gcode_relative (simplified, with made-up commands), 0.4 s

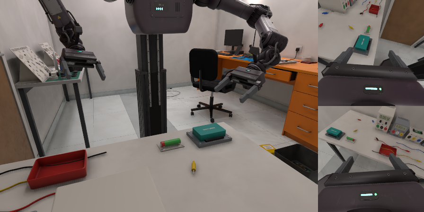R 246 -375 209, 83 14 -54, 29 -94 20, 109. L 446 93 129, 4 -86 -51, -100 -7 5, 110. Base. Camera 939 -397 343, -86 36 -37, 40 92 -3

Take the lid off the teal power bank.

T1 G91 G1 X51.8 Y32.8 Z-10.7 A-0.4 B4.7 C8.0 S40.2
T2 G91 G1 X4.0 Y-21.0 Z-9.1 A3.6 B2.4 C13.7 S110.0
